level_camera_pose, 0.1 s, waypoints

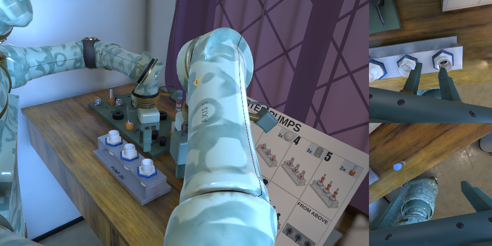R 47 331 359, 0 100 0, 39 0 -92, 110. L -69 478 707, 1 100 0, 33 0 -94, 32. Base. Camera 614, 4 50 87, 100 -8 0
R512583340500600500539500408110 L483620427501600500533500406032 B500500500

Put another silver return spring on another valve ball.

L477618442501600500534500406036
